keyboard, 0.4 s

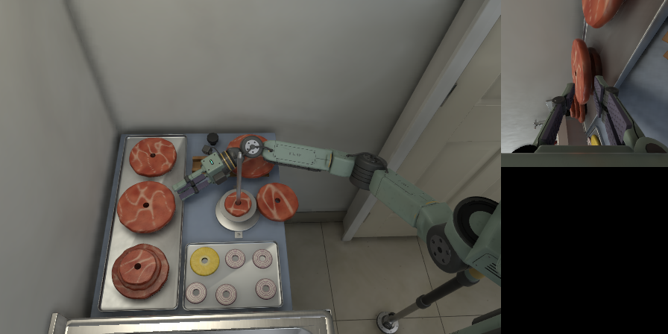R -164 1029 583, -84 28 -46, 25 96 13, 33. Base. Camera 1089, 4 84 54, 100 -4 0

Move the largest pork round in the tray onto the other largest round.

> a19 f6 s10
